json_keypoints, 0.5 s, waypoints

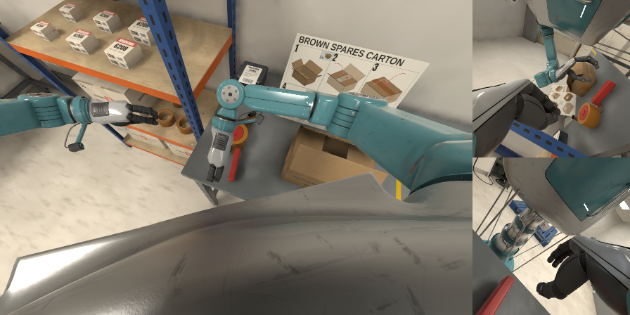R 299 -7 135, -9 17 -98, -86 48 16, 46, tips 15 16 124, 21 78 125, 4 77 125. L 457 150 221, 20 -62 -76, 30 78 -56, 0, tips 12 -43 122, 22 -49 125, 4 -52 126. Base. Head -13 65. Camera 104 -14 631, 41 -10 -91, -23 -97 0
{"right": {"points": [309.5, -27.1, 253.0, 327.5, -22.7, 130.0, 271.0, 9.0, 140.4], "thumb": [14.5, 16.5, 124.0], "index": [20.7, 77.5, 124.9], "middle": [4.1, 76.8, 124.9]}, "left": {"points": [432.5, 225.0, 311.9, 459.7, 158.2, 215.5, 453.8, 142.7, 226.7], "thumb": [11.9, -43.1, 122.5], "index": [21.8, -49.2, 125.3], "middle": [3.7, -51.5, 125.7]}, "base": [0.0, 0.0, 0.000], "head": [-0.233, 1.141]}

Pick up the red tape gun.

{"right": {"points": [295.5, -27.4, 241.6, 325.4, -13.3, 121.6, 259.6, -8.1, 124.0], "thumb": [14.6, 16.1, 124.0], "index": [20.7, 77.6, 124.9], "middle": [4.1, 76.2, 125.2]}, "left": {"points": [432.4, 225.1, 311.9, 459.6, 158.2, 215.5, 453.7, 142.7, 226.7], "thumb": [12.2, -43.7, 122.3], "index": [22.1, -48.2, 124.4], "middle": [3.6, -50.2, 125.4]}, "base": [-0.1, -0.2, 0.000], "head": [-0.232, 1.140]}
